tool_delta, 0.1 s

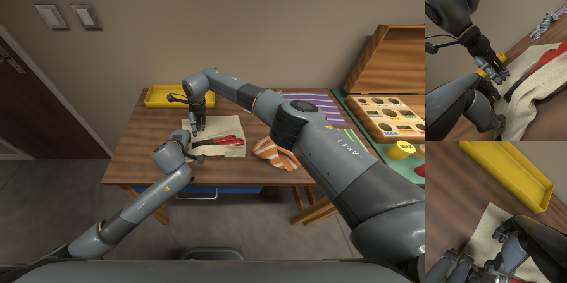R -76 535 480, 0 87 -49, 0 49 87, 49, tips 16 13 124, 26 78 125, 6 80 125, -16 80 121. L -108 542 397, 0 96 26, 0 26 -96, 35, tips 17 -21 123, 26 -72 125, 6 -73 125, -15 -73 121. Base. Head 0 52. Camera 1416, 0 79 62, 100 0 0

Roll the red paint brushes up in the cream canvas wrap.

R500501502501500500502t500501500i500503500m500500500r499500500 L499503501500500500503t499504501i500500500m500500500r500500500 E501500
